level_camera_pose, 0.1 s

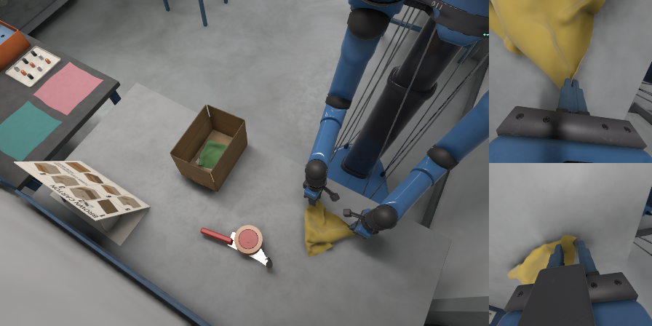R 229 1211 406, 12 98 -14, 57 5 82, 30. L 368 1205 286, -15 98 9, 51 0 86, 2. Base. Camera 1239, -4 90 43, 100 5 0
R557803351512598486557505582030 L592801321485598509551500586002 B500500500

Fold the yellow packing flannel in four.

R557805352512598486557505582030 L592801321485599509551500586000
